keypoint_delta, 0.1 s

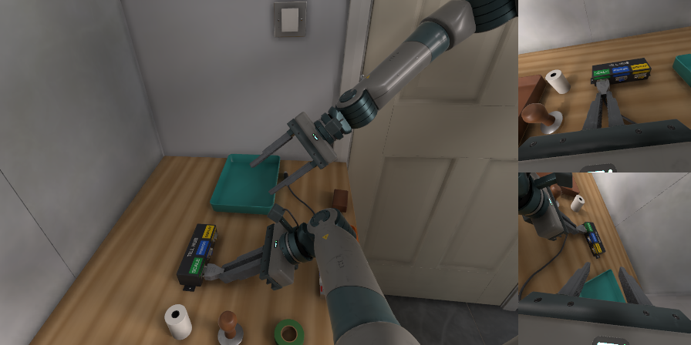R -8 432 572, -80 57 -15, -54 -60 60, 69. L -98 565 399, -80 58 11, 13 0 99, 12. Camera 587, -3 59 81, 100 5 0

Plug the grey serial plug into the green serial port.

R498501500 L501501500497499489500499512
